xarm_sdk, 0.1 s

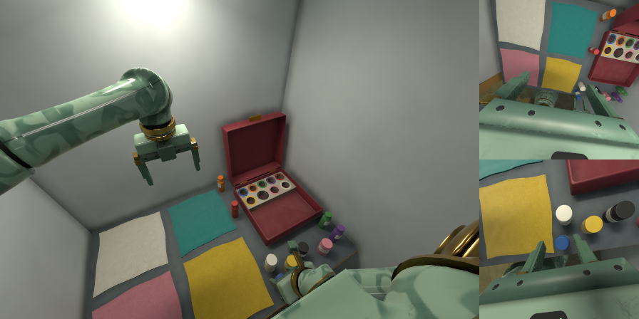R 207 -233 121, 42 5 -91, 8 -100 -2, 55. L 474 -27 425, 0 0 -100, 0 -100 0, 110. Camera 97 -36 768, 68 -32 -66, -43 -90 0
right.set_servo_cartesian([207.3, -232.6, 120.7, -179.0, -25.0, 4.2])
right.set_gripper_position(422)
left.set_servo_cartesian([474.1, -27.2, 425.1, -180.0, 0.0, 0.0])
left.set_gripper_position(850)

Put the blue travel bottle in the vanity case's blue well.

right.set_servo_cartesian([207.6, -232.8, 120.7, -178.9, -25.0, 4.2])
right.set_gripper_position(399)
left.set_servo_cartesian([474.2, -27.3, 425.0, -180.0, 0.0, 0.0])
